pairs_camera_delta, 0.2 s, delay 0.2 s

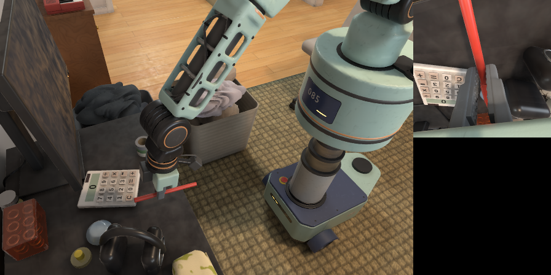R -116 143 687, -17 72 67, 42 67 -62, 10. Camera 670, 2 -69 -73

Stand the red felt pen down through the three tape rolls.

position x=-24 y=-65 z=+3 rotation rx=-8.3 ry=-12.9 rz=+13.2 grip=-2
